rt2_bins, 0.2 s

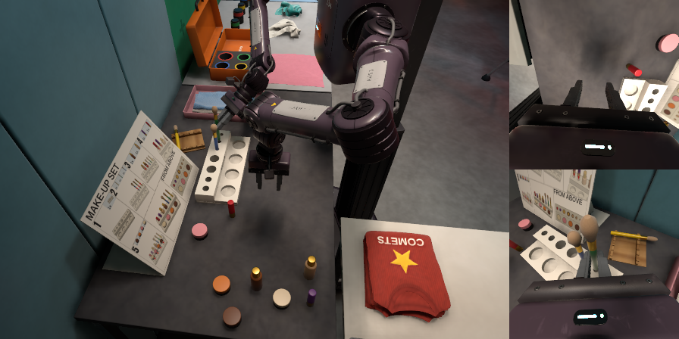R 464 -72 126, 74 34 -57, 41 -91 0, 12. L 333 265 161, 0 0 -100, 97 -26 0, 44. Base. Camera 442 918 963, -7 -67 -74, -99 14 -3

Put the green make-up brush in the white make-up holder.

0 128 128 127 128 128 128 235 128 128 128 128 128 128 153 128 128 128
